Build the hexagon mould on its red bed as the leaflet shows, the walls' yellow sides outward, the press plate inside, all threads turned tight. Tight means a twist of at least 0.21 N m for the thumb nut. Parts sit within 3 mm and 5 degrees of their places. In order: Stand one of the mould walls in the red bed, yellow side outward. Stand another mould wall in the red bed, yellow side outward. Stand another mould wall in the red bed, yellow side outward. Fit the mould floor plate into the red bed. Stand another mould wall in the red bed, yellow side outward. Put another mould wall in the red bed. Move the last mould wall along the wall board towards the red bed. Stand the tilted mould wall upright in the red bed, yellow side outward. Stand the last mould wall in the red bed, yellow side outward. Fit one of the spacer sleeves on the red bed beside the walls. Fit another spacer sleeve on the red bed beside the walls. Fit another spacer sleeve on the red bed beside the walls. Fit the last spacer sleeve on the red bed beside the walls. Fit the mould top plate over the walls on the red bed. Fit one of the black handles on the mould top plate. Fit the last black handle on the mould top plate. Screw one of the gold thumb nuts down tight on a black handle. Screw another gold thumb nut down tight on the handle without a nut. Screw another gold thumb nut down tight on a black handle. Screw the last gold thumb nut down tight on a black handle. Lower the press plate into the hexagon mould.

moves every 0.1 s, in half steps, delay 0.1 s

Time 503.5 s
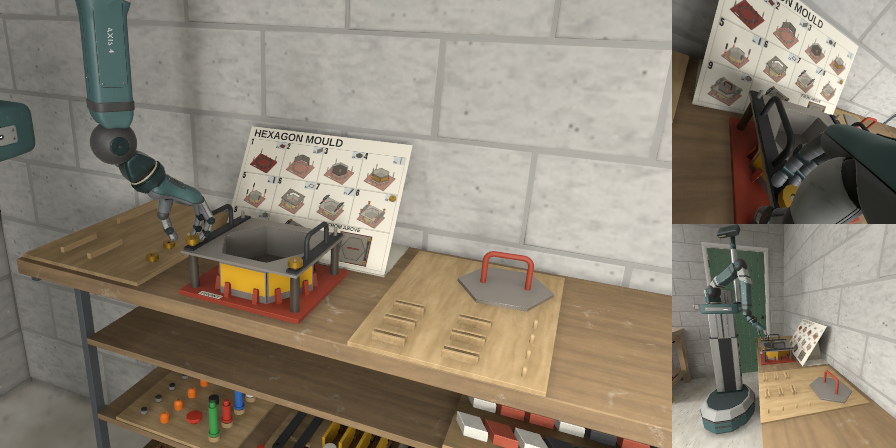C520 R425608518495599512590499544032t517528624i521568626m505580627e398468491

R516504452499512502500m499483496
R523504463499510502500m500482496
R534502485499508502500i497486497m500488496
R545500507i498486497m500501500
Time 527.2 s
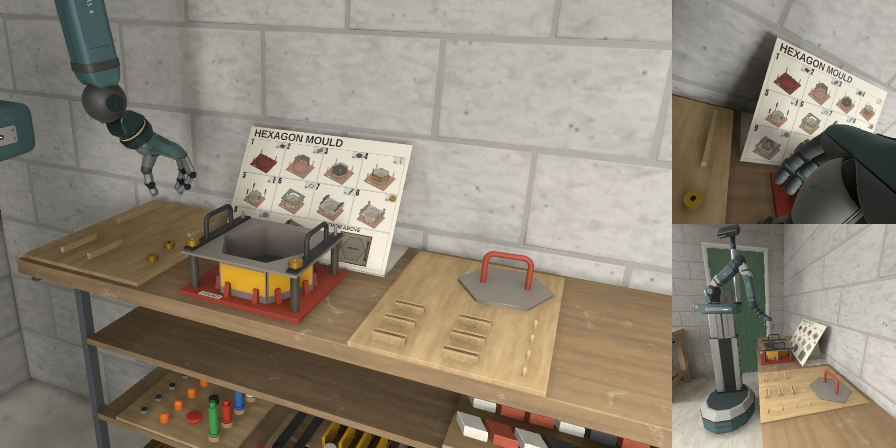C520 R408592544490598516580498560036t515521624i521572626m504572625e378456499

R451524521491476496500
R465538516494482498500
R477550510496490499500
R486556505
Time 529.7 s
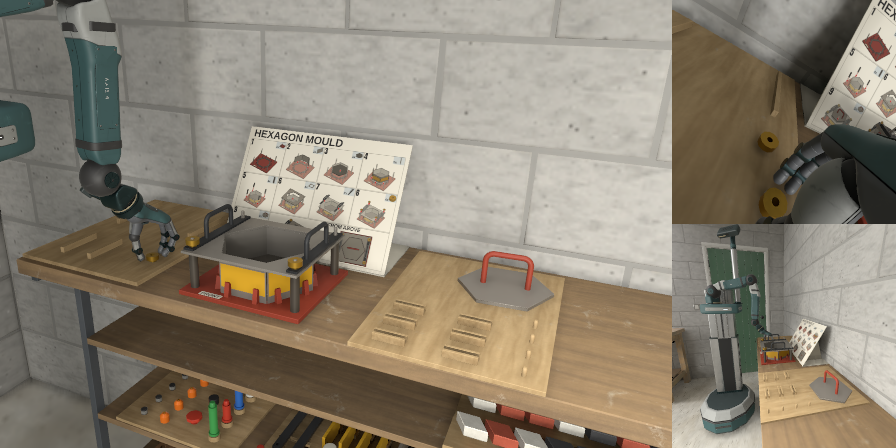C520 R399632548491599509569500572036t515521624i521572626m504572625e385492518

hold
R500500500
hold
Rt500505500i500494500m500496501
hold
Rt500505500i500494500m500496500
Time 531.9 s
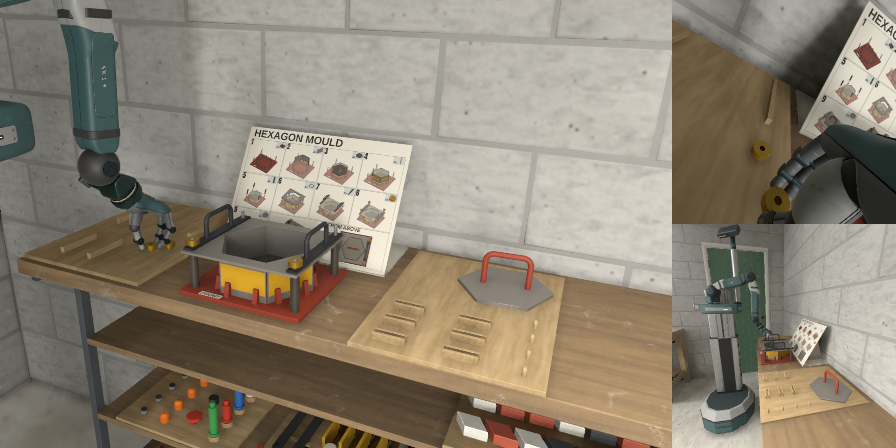C520 R399621547491599509569500572021t515527624i521563625m504562625e383479514

R506392499
R513392500500502500500t501510498i500493498
R530406497498506499500t501511498m500497499
R551426496498508499500t502512497i500492498
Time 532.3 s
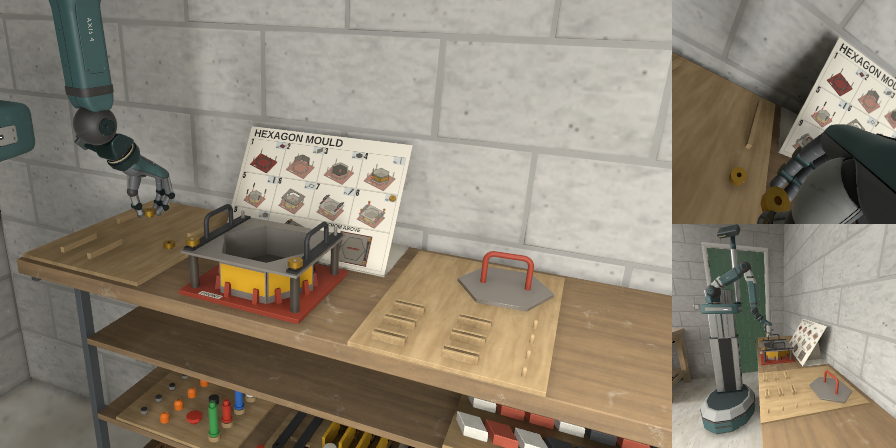C520 R401600548491599509570500571021t515527624i521563625m504562625e378460504

R576452492497512498500t501510498i500493498
R596470490497514498500t501508498i500494499
R607486488497516498500
R612494487500518497500t501509498i499493498
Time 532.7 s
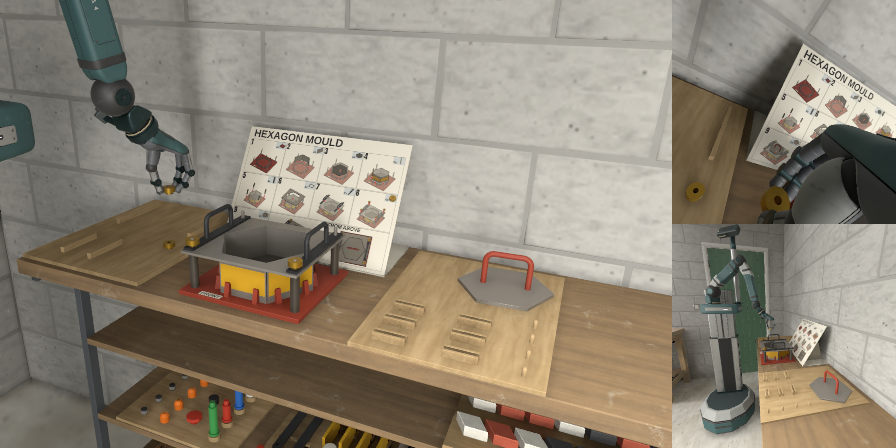C520 R417591546493599508576500565021t515527624i522563626m504562625e382457497

R616500485500518497500t501510498
R618500484498516499500t501511497i499492497
R616500483498516499500
R615498484501516498500
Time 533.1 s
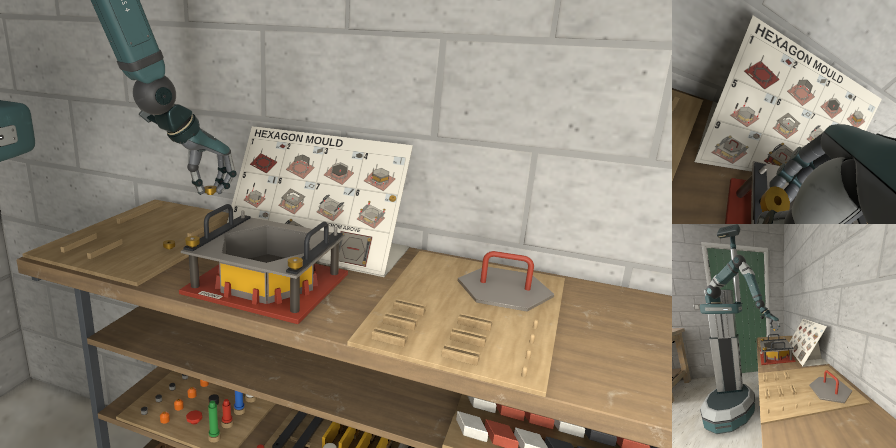C520 R440591544494600508583500556020t515527624i521562625m504562625e391461493

R613500483501516498500
R615498484501516498500
R616498483500516500500
R616498483502516501500
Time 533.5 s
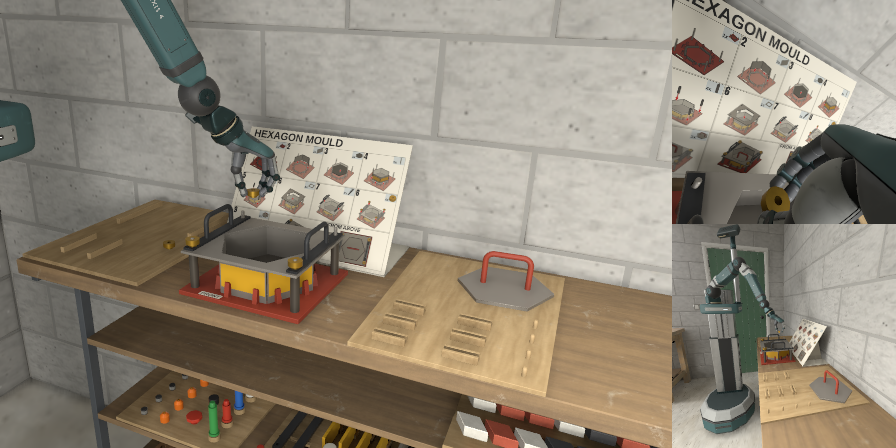C520 R463591541496600509589500546020t515527624i521562625m504562625e399469490

R613500483503516500500
R612500485503516500500
R606502485503514500500
R596506485503512500500
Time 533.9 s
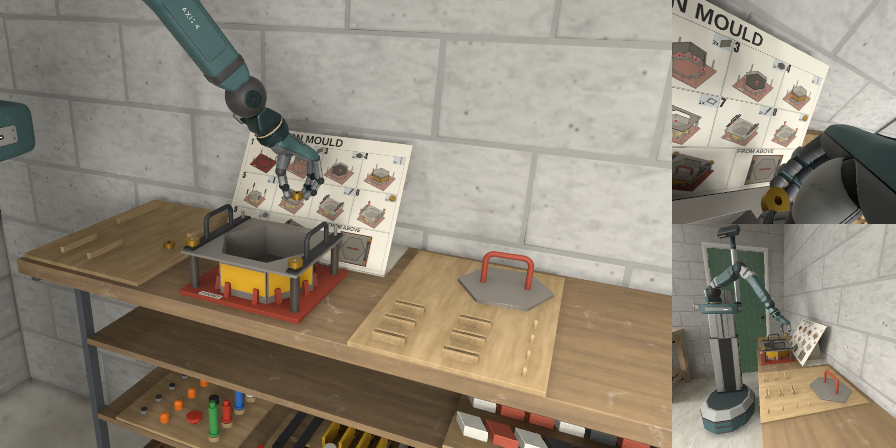C520 R486591538495599510594501535020t515527624i521562625m504562625e408480487

R573516490503510500500
R549528492
R526538495501504498500
R514542495
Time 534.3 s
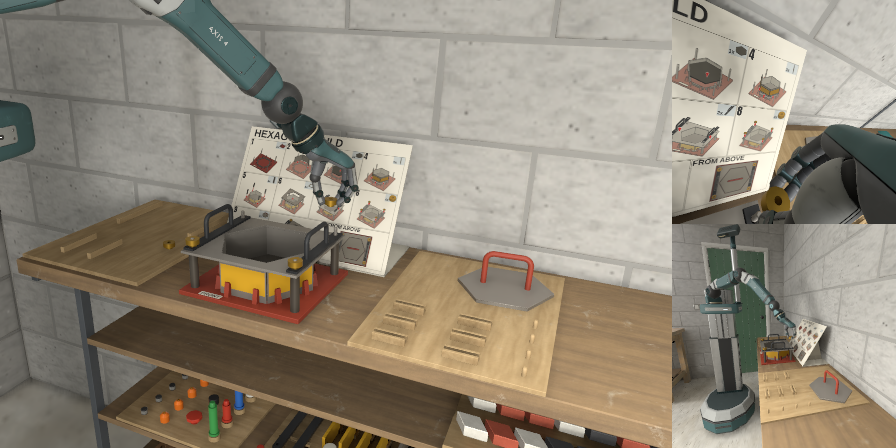C520 R499595537495599511595501530020t515527624i521562625m504562625e413491487

R504540498t502508499i500495499
R501534498
R500520500
Rm500498499
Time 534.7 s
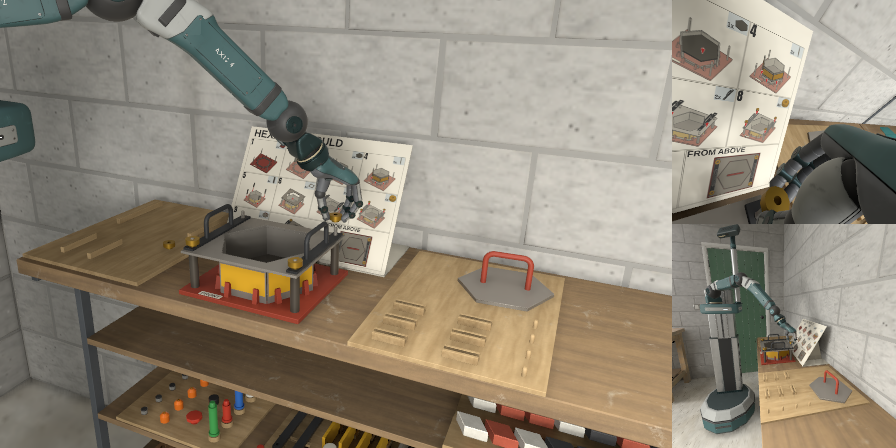C520 R501603537496599512596501529021t516527625i522563626m504562625e414497487

hold
hold
R500502500
R501506498
R501506498
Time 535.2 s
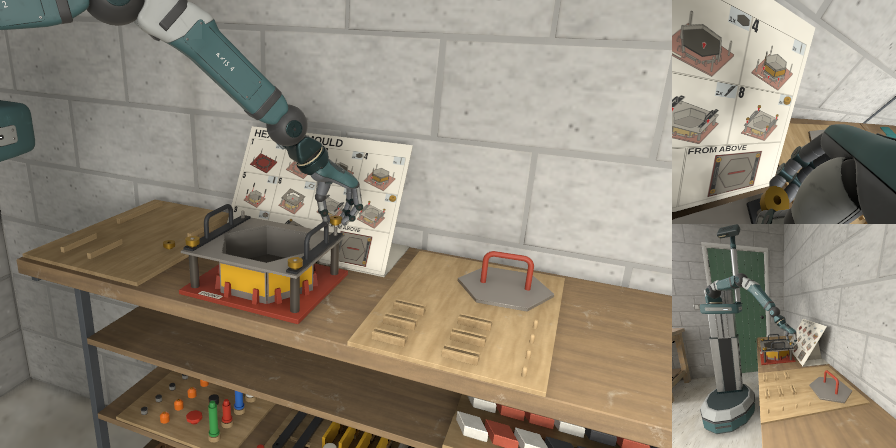C520 R501603537496599512596500529021t516527625i522563626m504562625e414497487

R500506500
R500504500
R498506499
R500508500
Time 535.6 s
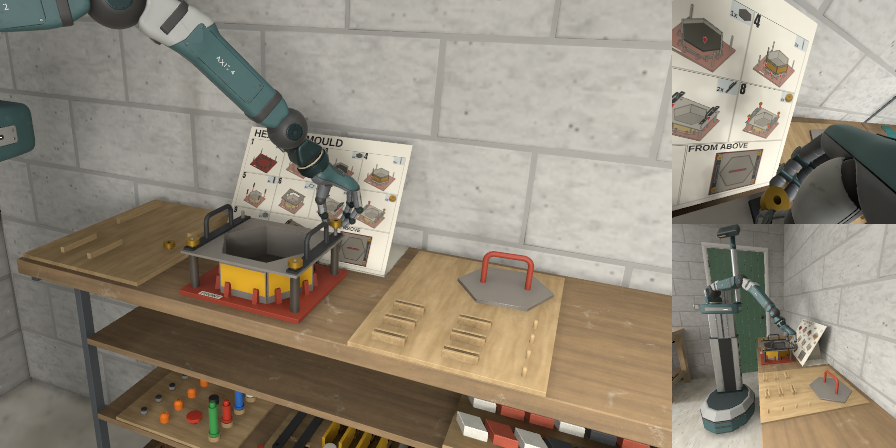C520 R501605536496599512596500529021t516527625i522563626m504562625e414499487

R500510500
R500510500
R498510499
R498508499t500508498i499494498
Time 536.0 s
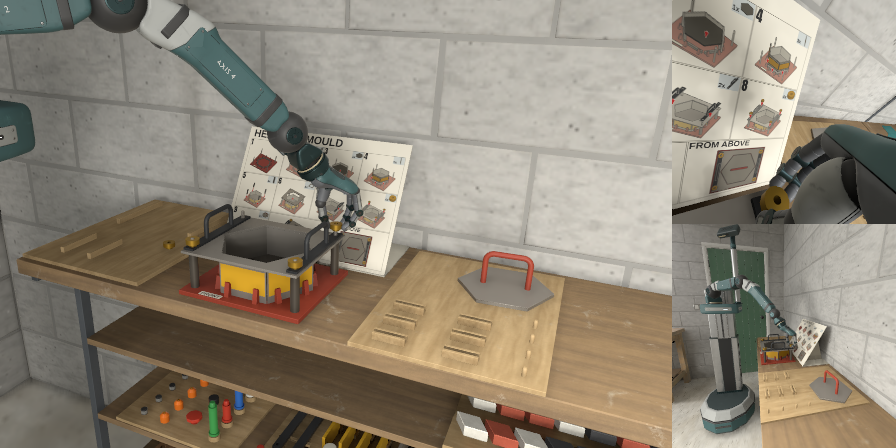C520 R501607536496599512596500529021t516527625i522563626m504562625e414500487

R500506500
hold
hold
R522502491500502500500t500507499i500495499
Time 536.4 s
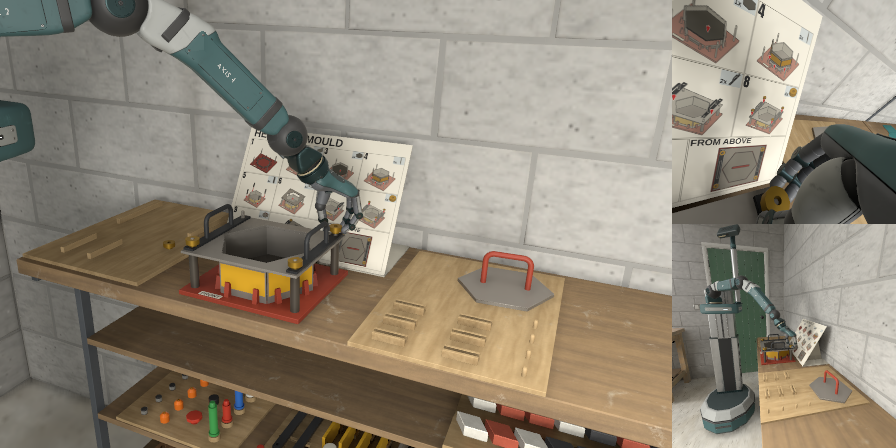C520 R501608536496599512596500529021t516527625i521563626m504562625e415501487

R537504491500504500500t500502500i500498500m500499500
R530502510501500498500t499501499i500502500m500502500
R509502537501496498500t500503499i500506501m500505501
R491500541501494498500t501506499i500506500m500505500
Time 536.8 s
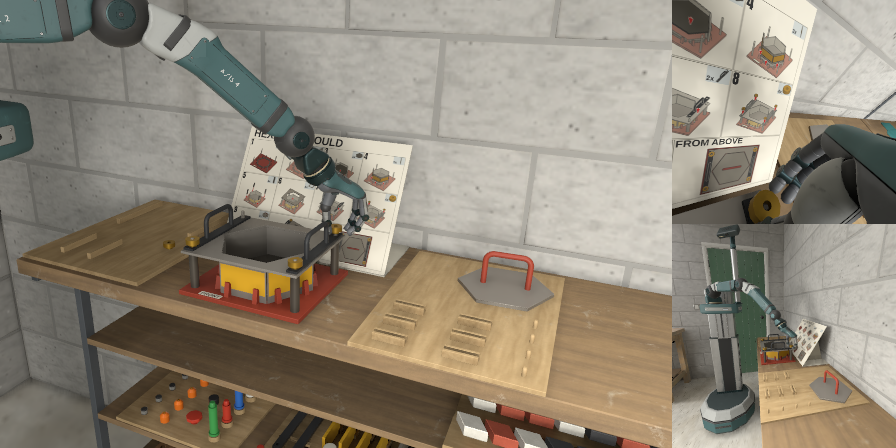C520 R505608537496599512596501529033t512514625i521562625m504562625e415506488

R478500529i500504500
R465500506501496498500t503509499
R452498491t501506499i500502500m500502500
R459498481
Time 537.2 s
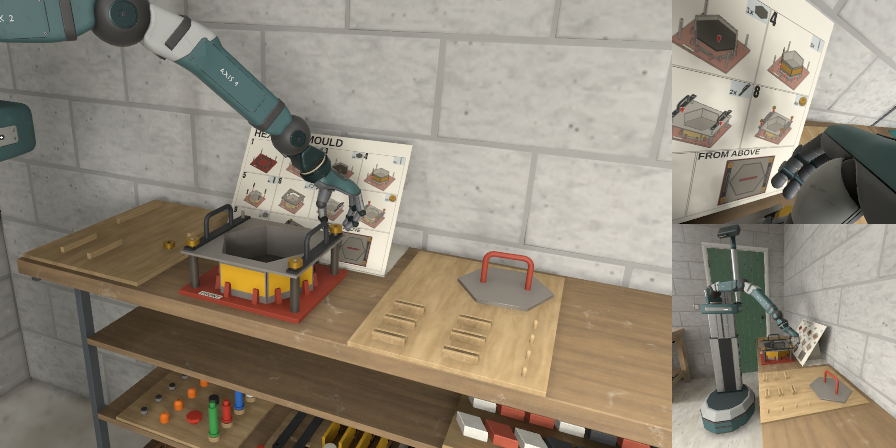C520 R499608541496599512595500532030t516522625i521567625m504566625e413501489

R472500474499502502500m500501500
R490502460499506502500t499501500
R501504446500508503500m500489497
R512504451500508503500m499483496
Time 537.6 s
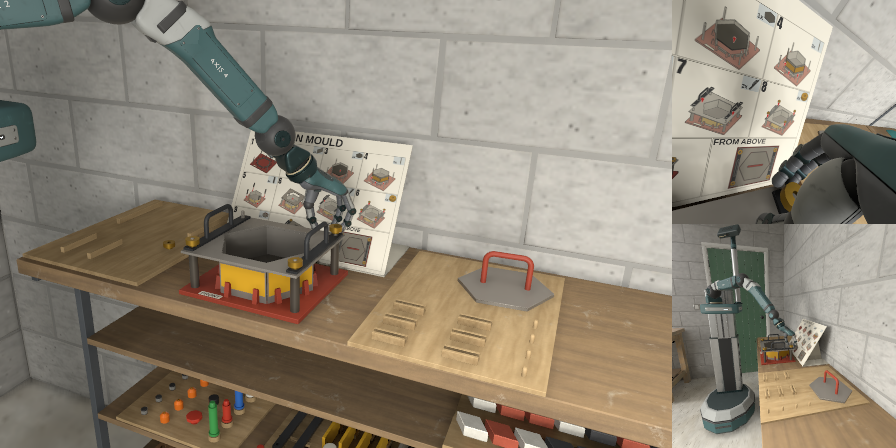C520 R496607537498599513595498531037t516525624i522570626m504582628e413496488

R521504463498506503500m500480495
R535504484i497487498m501483495
R546504502499502502500i498486498m500497500
R542502514i499490498m500504502
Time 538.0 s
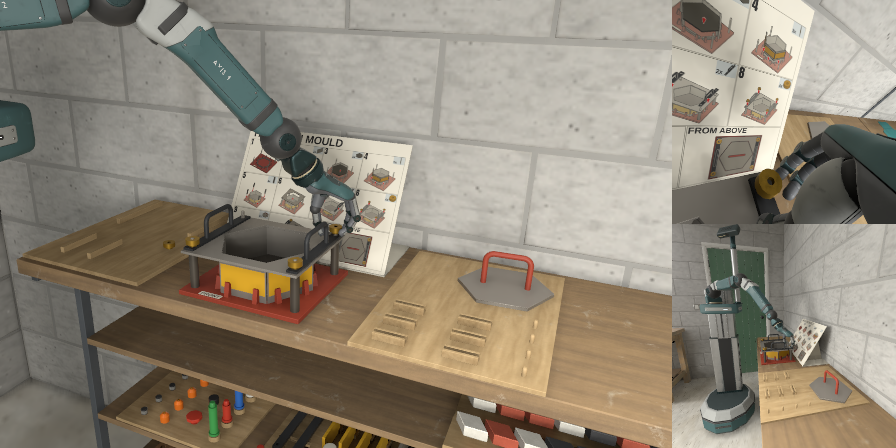C520 R501608532497599512596500528026t515525624i521569625m504561622e415501486

R530500517i500499500m500507502
R510498530501496498500i500503501m500505501
R495500544501494498500t503506500
R483500545501494498500t507508500
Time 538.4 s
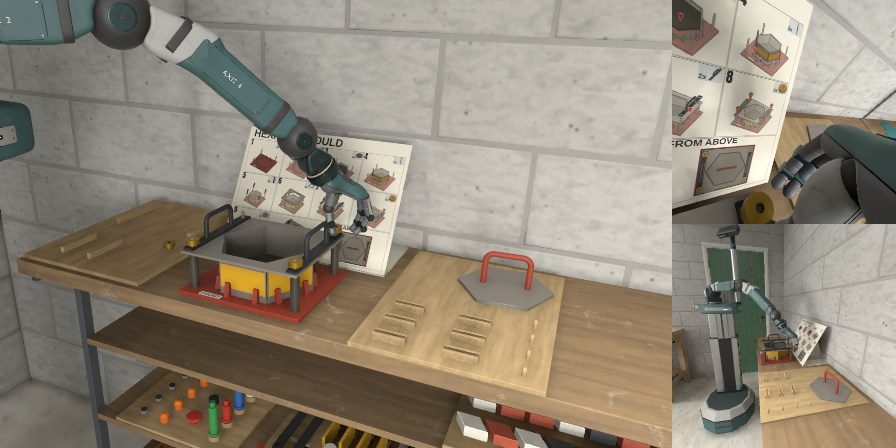C520 R505608536496599512596500529034t506518624i521567625m504568625e415507487

R475500533501496498500t514512500i500501500
R464498515501496498500t516517499
R455500493
R459498479t500501500
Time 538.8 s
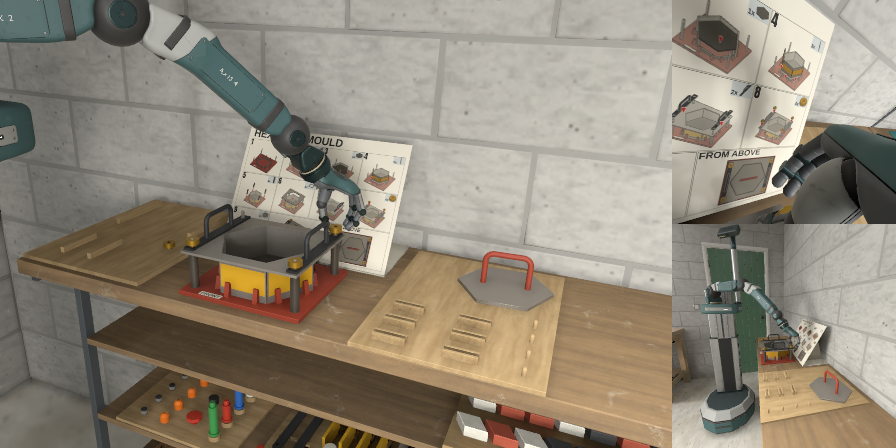C520 R499608542496599512595500532025t519528624i521568625m504568625e413501490

R473498472499502502500t496496501
R491502458499506502500m500494499
R505504444500510503500m499489498
R514504448m499483497
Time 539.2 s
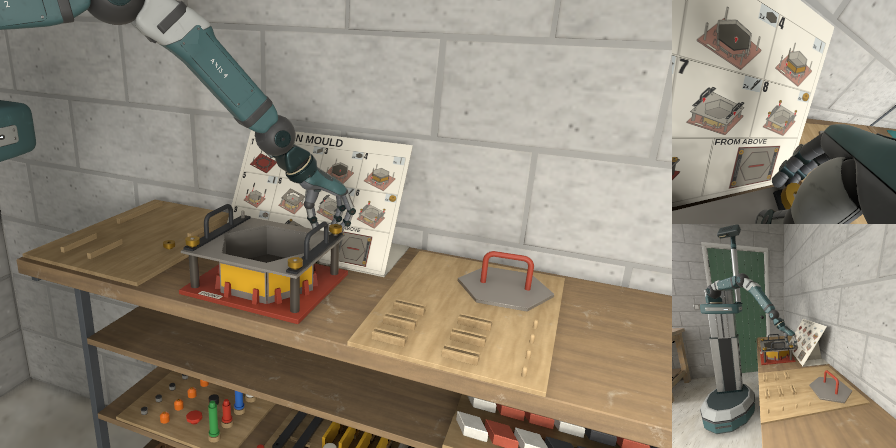C520 R496608537497599512595499531035t516526625i522570626m505582628e413496488

R521504463498506503500m500480495
R534504485499504502500i497487498m501485495
R545502504i498486498m500499500
R542502514m500505502
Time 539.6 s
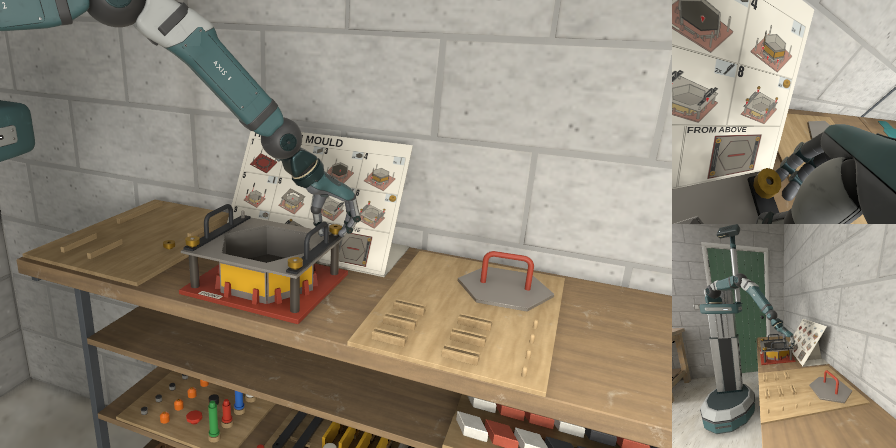C520 R501608532497599512596500527025t516525625i521569625m504561623e415501485

R527500518500500500500i501500500m500506502
R509498532500496500500i501503501m500504501
R495500546500494500500t503506499
R483500545501494498500t507509499i500502500
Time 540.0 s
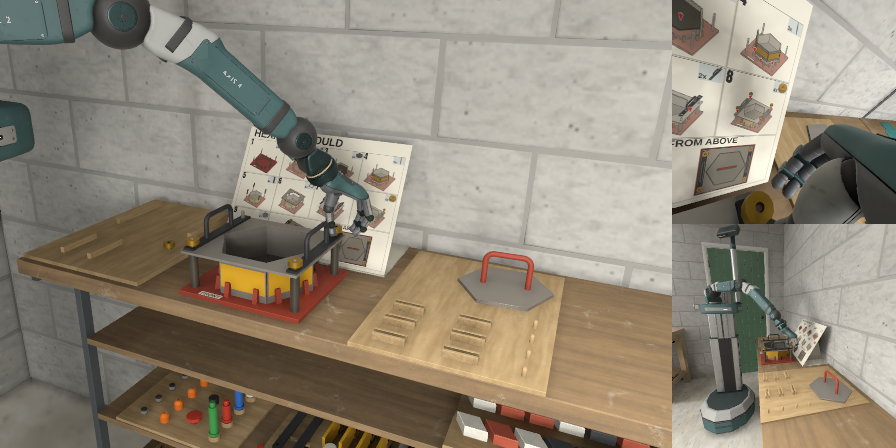C520 R505608536496599512596501528035t506518625i521567625m504568625e415507487

R475500533501496498500t514513499
R465498513501496498500t514518499
R456498492t506510498
R459498479t499500500
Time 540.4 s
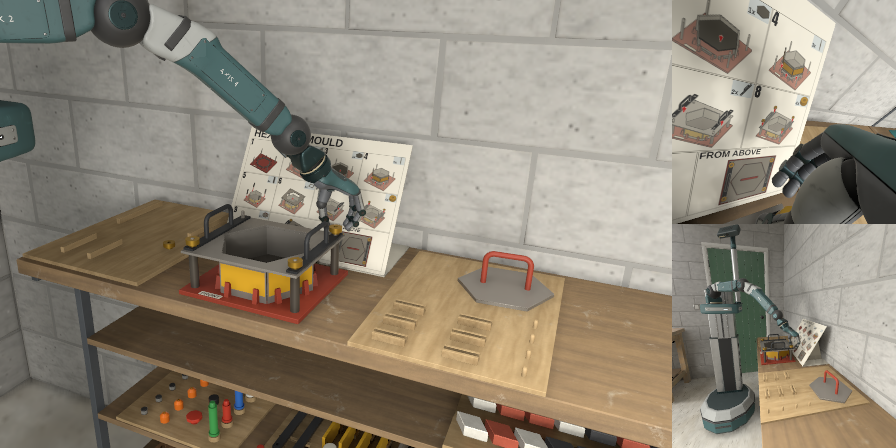C520 R499609542496599512595500532025t518529624i521568625m504568625e413501490

R473498472500502500500t496496501
R491502458499506502500
R504504445499508502500m499489497
R513504450500508503500m498483496
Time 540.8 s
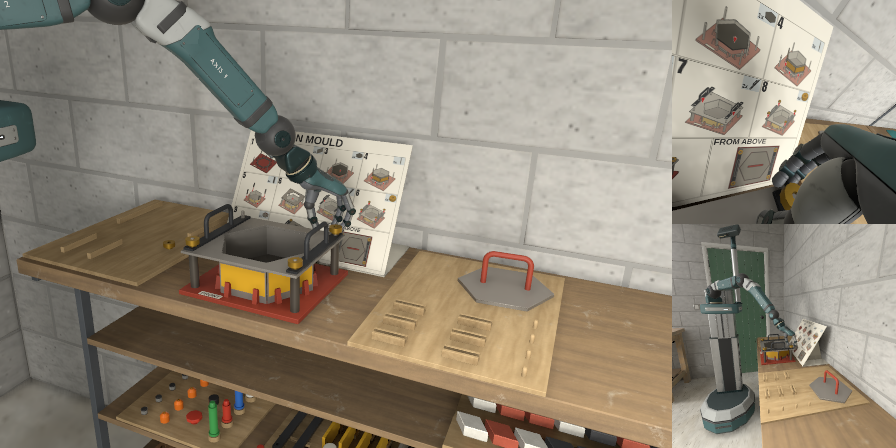C520 R496608537497599512595499531035t516526624i522571626m505582628e413496488

R521504463i498494499m499480495
R534504485500504503500i497486499m500486496
R543502503499502502500i498486498m500499500
R533502510m500505502
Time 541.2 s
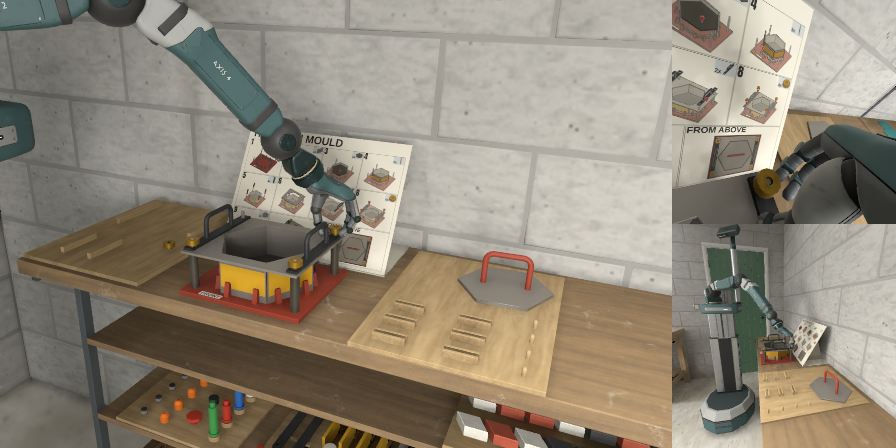C520 R501608532497599512596500527025t515526625i521569626m504562623e415501485

R515500504i501500500
Ri501503501m500504501
Ri501504501
R502500501i500502500
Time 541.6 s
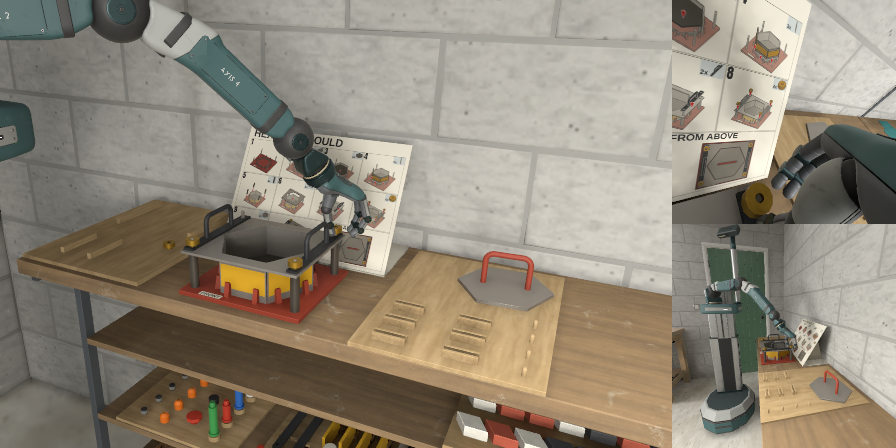C520 R504608533496599512596500527028t515524625i521567625m504568625e416503486

R507500508
R511500516501500498500t501502499
R505500534501496498500t502503499
R495500549501494498500t505506499
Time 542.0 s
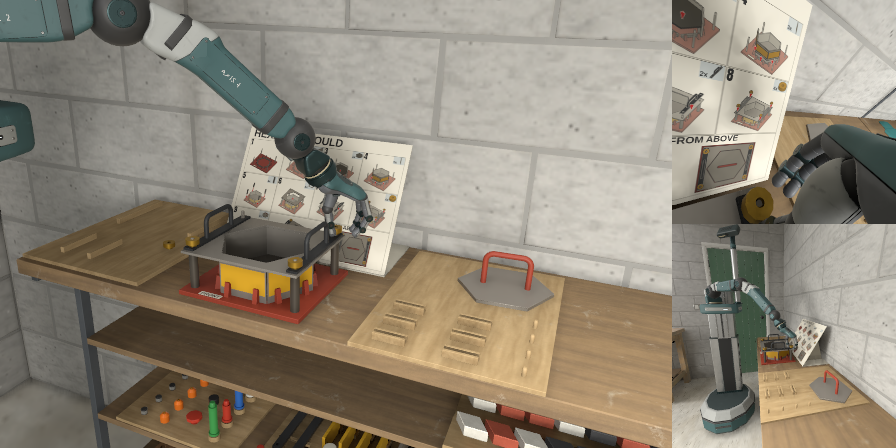C520 R505608535497599512596500527033t510520625i521568625m504568625e416506486

R485500546500494500500t509509499
R477500533501496498500t515514500
R466500512501496498500t511518498
R452500491t503507499
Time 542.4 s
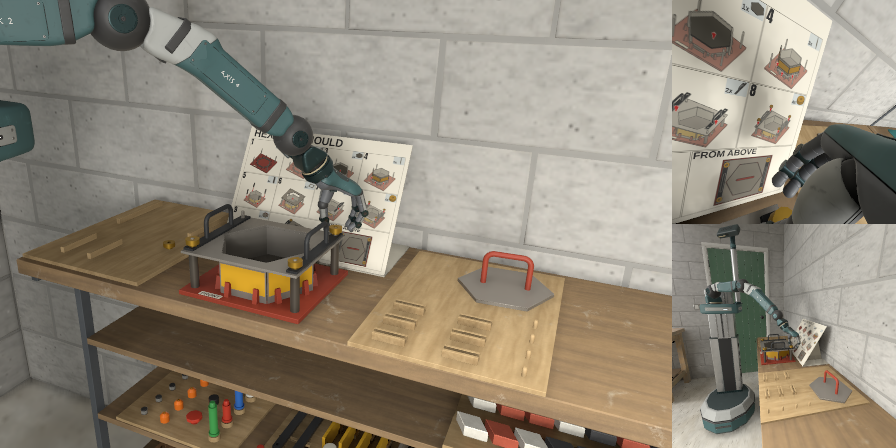C520 R502608542496599512595499531028t517525624i521568625m504568625e414504490

R456498479t498499500
R472500474500502500500t496496501
R491504458499506502500t497496501m501494498
R505504444500508503500m500488497
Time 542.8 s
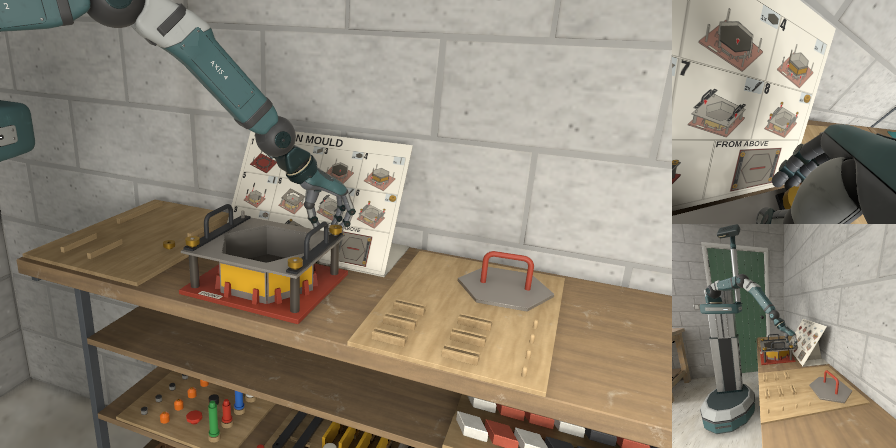C520 R495608539498599513595498532032t516527624i521568625m505579628e413496489

R514502448499508504500m499483496
R521504463499506504500m499479495
R533504483499504502500i497488499m500482495
R544502501i498486498m500495499
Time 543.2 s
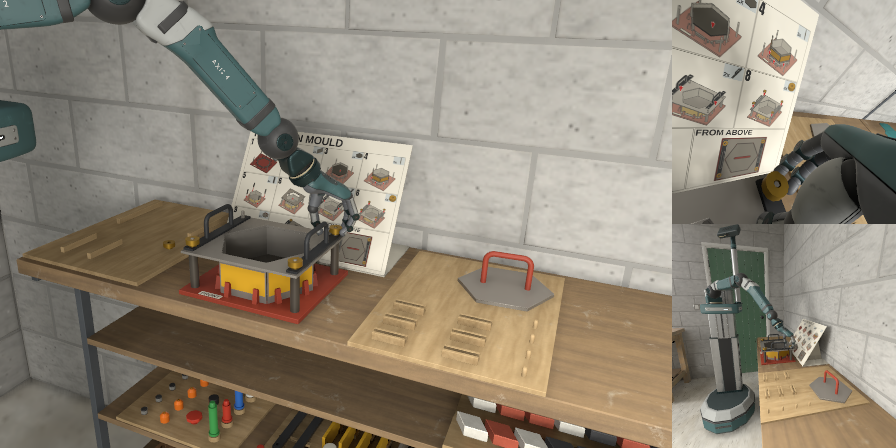C520 R499608532497599513596499528030t516525624i522576626m504564624e415499486

R542500514i498490498m500504501
R528500519i500499500m500507502
R509500532500498500500i500503501
R496500545501494498500t503506499i501504501m500503501
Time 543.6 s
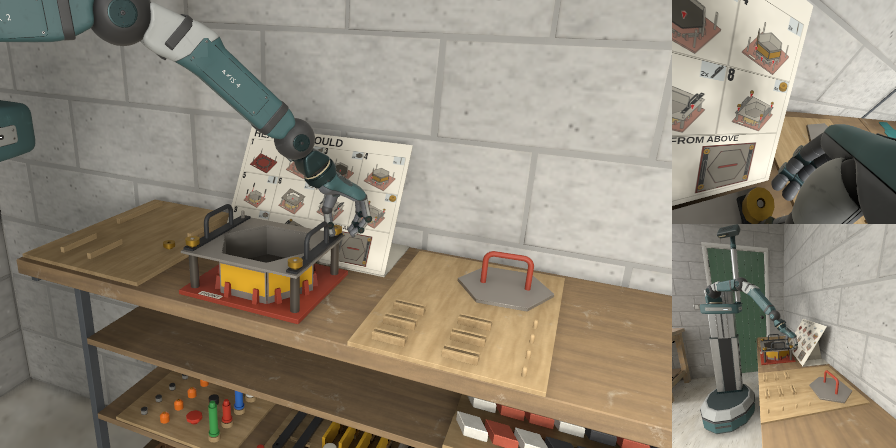C520 R505608535497599512596500527032t511519625i521565625m504567624e416506487

R485502546501494498500t507509499
R476500535501494498500t513513500
R466498512t511517499
R454500491t504508499
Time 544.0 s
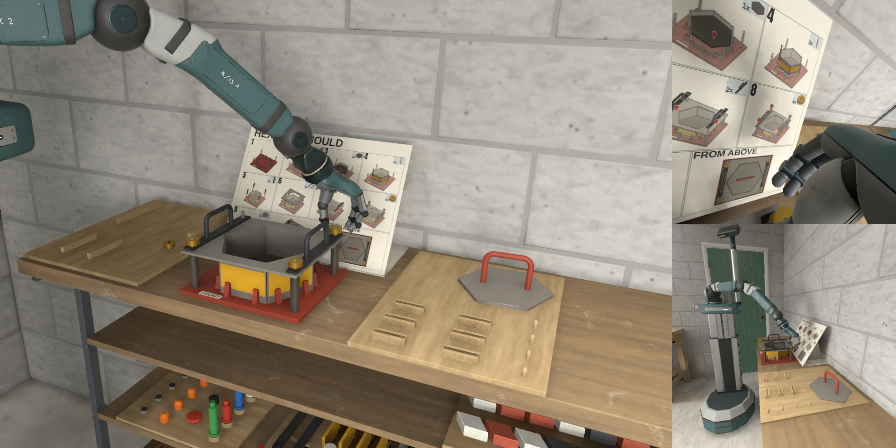C520 R501609542496599512595500532029t516525624i521568626m504568625e414504490

R457498477t499500500
R472500474500502500500t497496501
R490504460499504502500m500494499
R504504445499508502500m500489498
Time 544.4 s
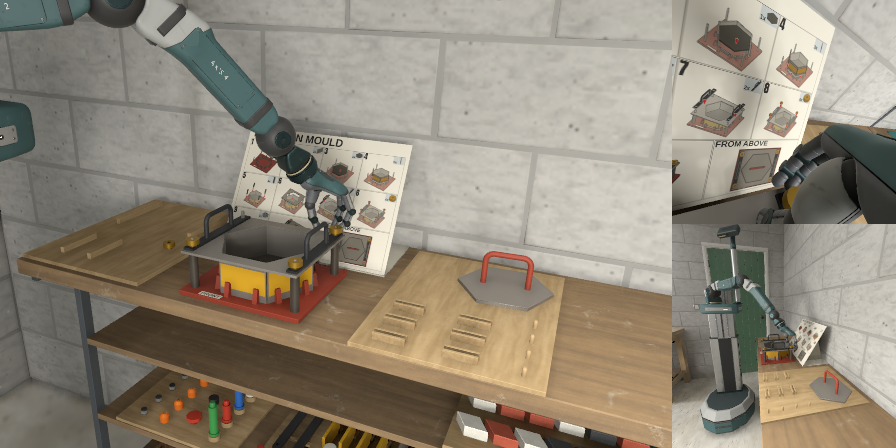C520 R495608539497599513595498532032t516527624i521568626m505579627e413496489

R514504448500508503500t499499500m499484497
R521504463499506504500m499479495
R533504483499504504500i497488498m500482494
R546502502i497486498m500495498
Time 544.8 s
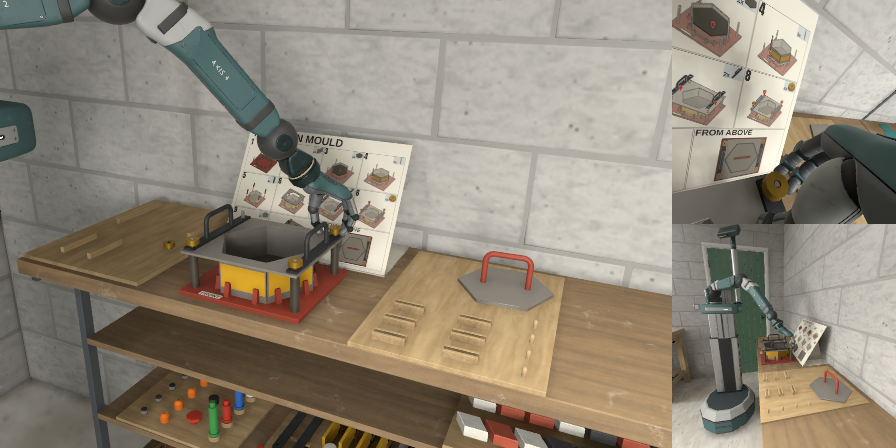C520 R499608532497599513596499528030t515525625i522576627m504565624e415499486

R542502514i498490498m500504501
R528500519i500499500m500507503
R509498532501496498500i501503501
R496500545501494498500t503507499i501504501
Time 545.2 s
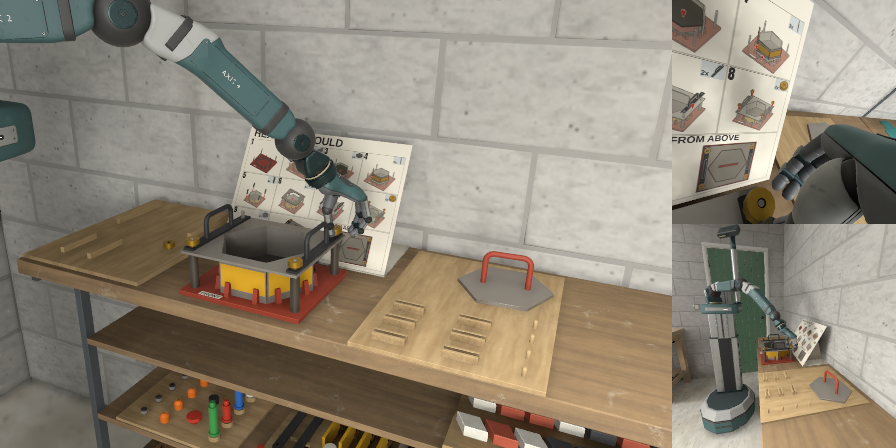C520 R505609535496599512596501527033t511518625i520565625m504567625e416507487

R485500544501494498500t508510499
R477500533501494498500t514514500
R465498513t512518499
R453500492t504509499
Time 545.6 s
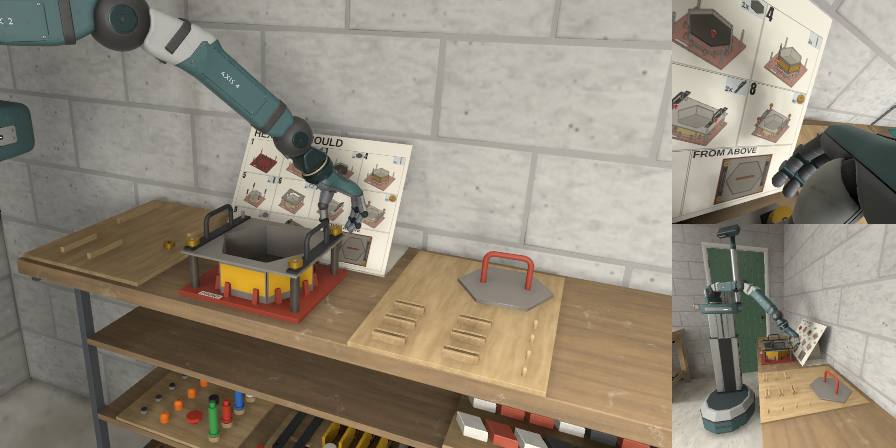C520 R502609542496599512595500532028t516525625i521568626m504568625e414504490

R457498477t499499500
R473500472500502500500t497496500
R490504460499504502500
R504504445499508502500t498498500m499489497
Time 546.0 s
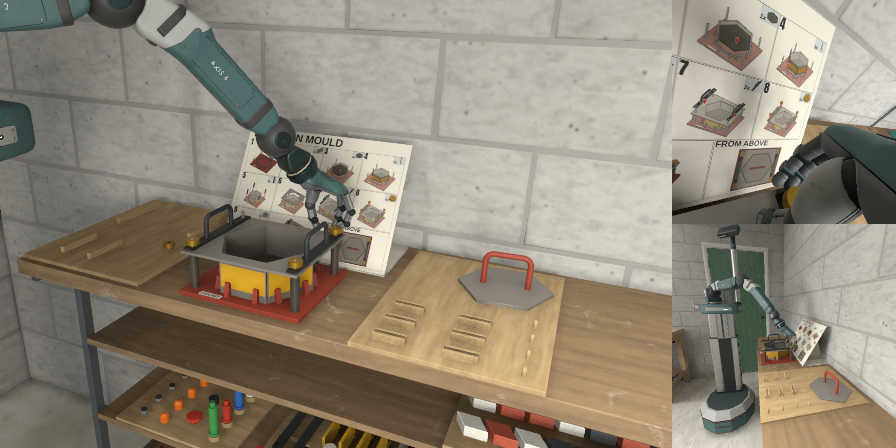C520 R495608539497599513595498532032t516527624i521568626m505579628e413497489

R514504448500508503500m499484496
R521504463499506504500m499480494
R533504483499504504500i497488498m500483494
R544502501i498486498m500495499
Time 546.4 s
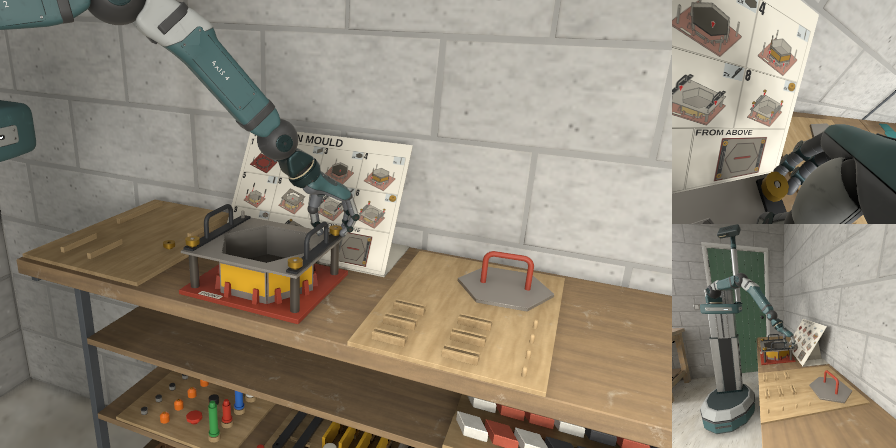C520 R499608532497599513596499528030t515526624i522576627m504565623e415499486

R534500508500502500500i499490498m500504502
R515500504i500499500m500506503
Ri500503501m500505502
hold
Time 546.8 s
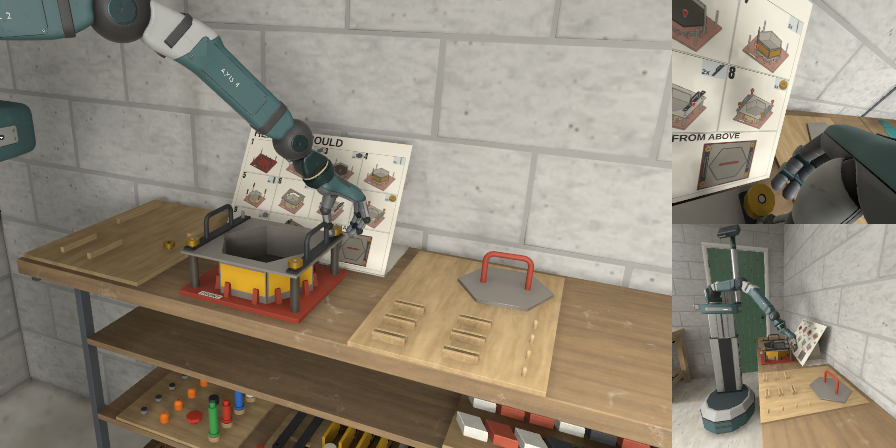C520 R504609533497599513596500527027t515524624i521565625m504567625e416503486

R503500500
R511500506t501502500
R515500514500498500500
R506500532500496500500t502504500
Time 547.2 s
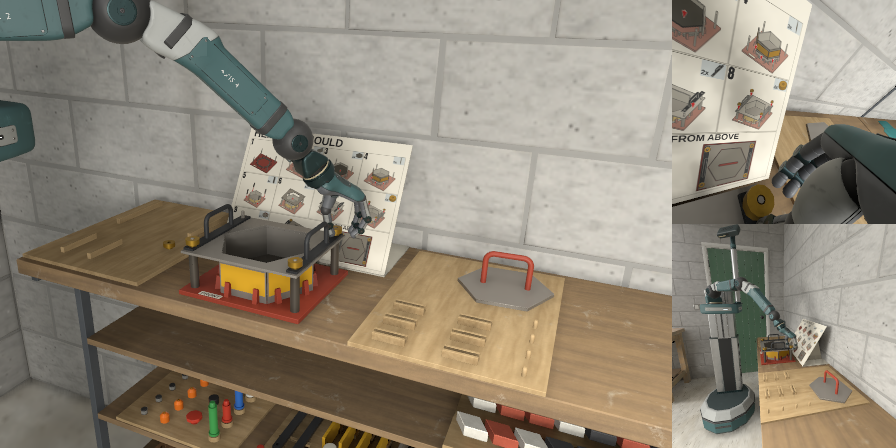C520 R505609534496599512596500527032t513521625i521568626m504568625e416506486

R495502546500494500500t504507500
R485502546501494498500t508510500
R476502535501494498500t515514500
R465500513t514519498
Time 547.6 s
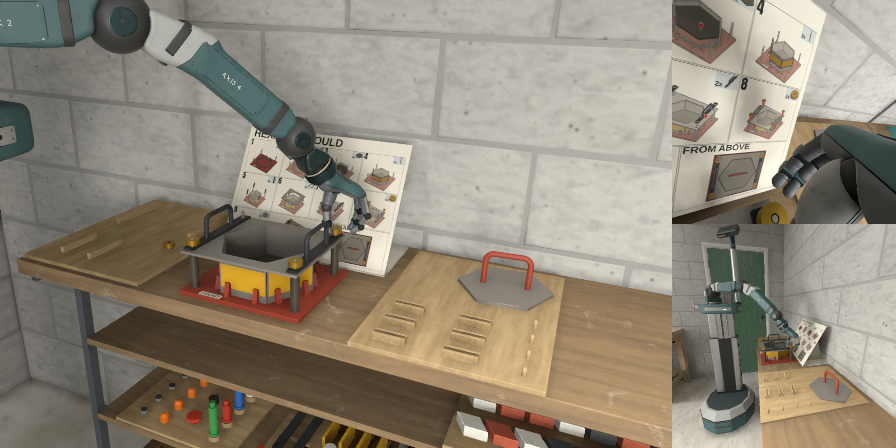C520 R503609541496599512595500531037t511516626i521568626m504568625e414507489

R453500492t505510498
R457498477t498499500
R472500474500502500500t496495501
R491504458499506502500m500494498
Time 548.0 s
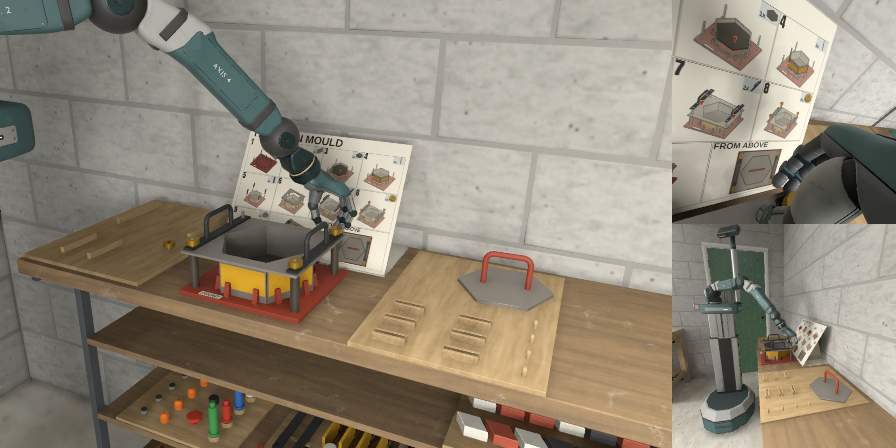C520 R495608540497599513595499532028t518529624i521568626m505576627e413498489

R505504444499508502500t498497500m499489497
R515504446499508502500m498485496
R522504461499506504500m499480495
R533504483i497489498m500483495
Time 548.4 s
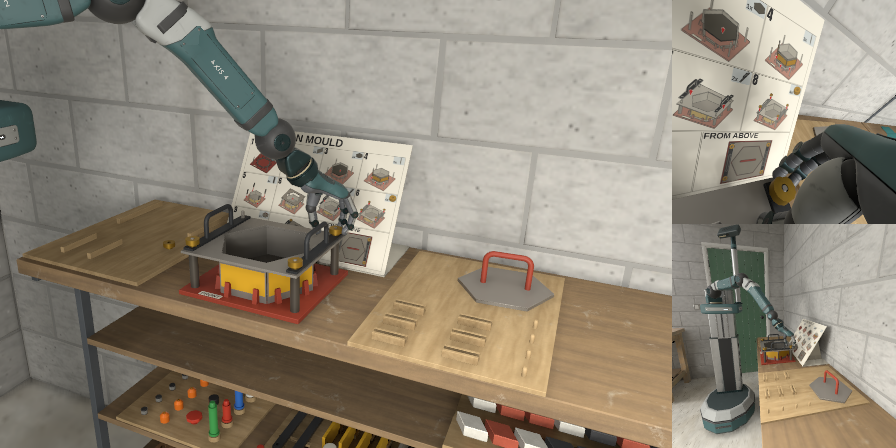C520 R498608534498599513596498529035t515525624i523578627m504572626e414497486

R544504501499502502500i498487497m500496499
R542502514i499491498m500504502
R530500517i500499500m500506502
R509498532501496498500i501503501m500505502
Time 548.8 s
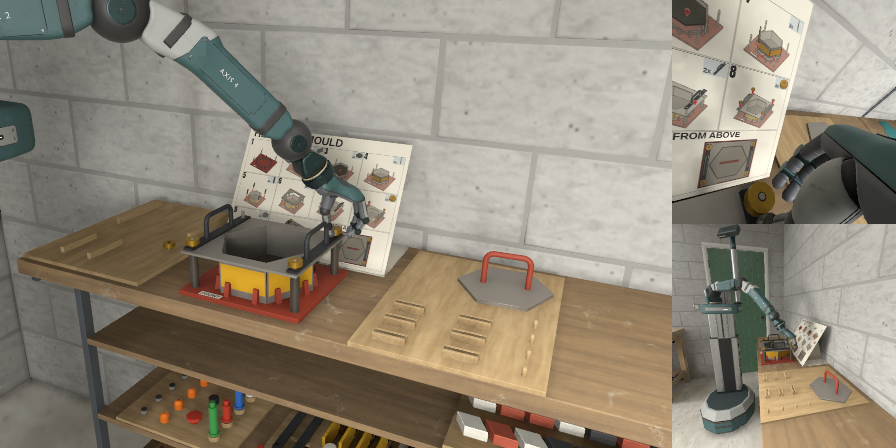C520 R505609534496599512596500527029t513521625i520565624m504565624e416506486

R495500546501494498500t503506500
R483500545501494498500t508509499m500501500
R476502535501496498500t515513500
R465500513501496498500t514518499
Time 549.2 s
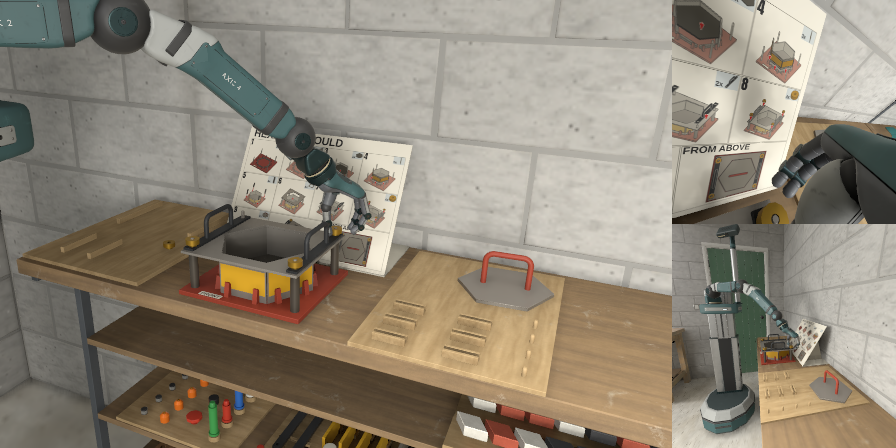C520 R503609541496599512595500531037t511516625i521568625m504568625e414506489

R454500491t505509499
R459498479500500500500t499500500
R473500472499502502500t496496500
R491502458499506502500
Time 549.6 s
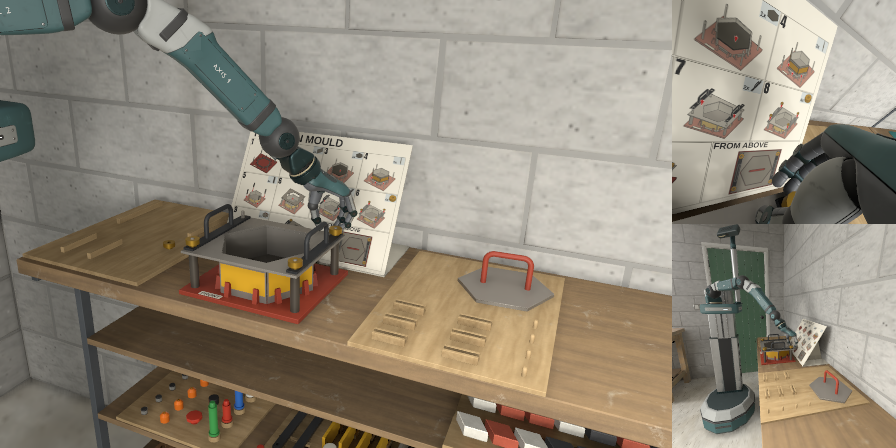C520 R496609540497599513595499532028t518529624i521568625m504575627e413498489

R503504442500508503500m499489498
R517504445500510503500m497485496
R529504452m495480495
R544504465m497476493
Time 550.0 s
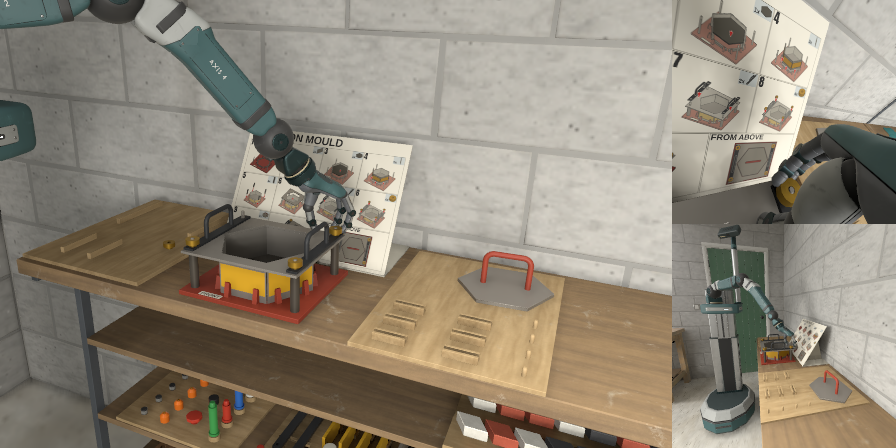C520 R497609536498599513596498529036t516526624i524574626m505579628e414498487

R548502486499504502500i497491499m500484495
R543498510i498493499m500501501
R528500519500500500500i500499500m500507503
R509500534500496500500m500508503
